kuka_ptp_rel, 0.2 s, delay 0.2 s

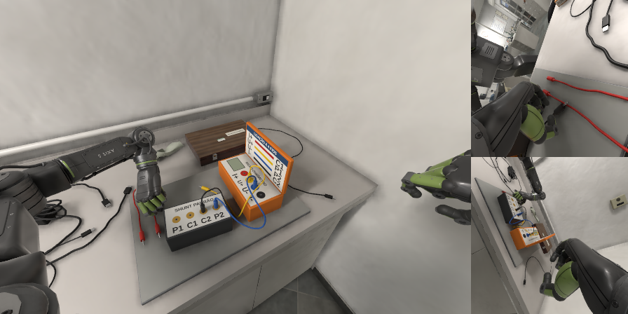R joints 47 47 2 132 -90 94 161, 386 -197 1191, 47 12 -87, 26 93 27, 14, tips 17 27 106, 17 68 108, 6 44 74, -10 40 66, -21 39 60. L joints 64 67 -71 82 -65 107 28, 373 378 934, 10 -32 -94, 95 30 0, 11, tips 17 -28 107, 17 -66 108, 6 -44 74, -10 -40 66, -21 -39 60. Torso joints 458. Base. Camera 104 29 1439, 74 26 -63, 33 -94 0

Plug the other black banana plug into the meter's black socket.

R: GRIP(14.0)
L: PTP_REL {A1 -0.31, A2 -0.10, A3 -0.04, A4 -0.99, A5 -0.03, A6 -0.41, A7 -0.23}
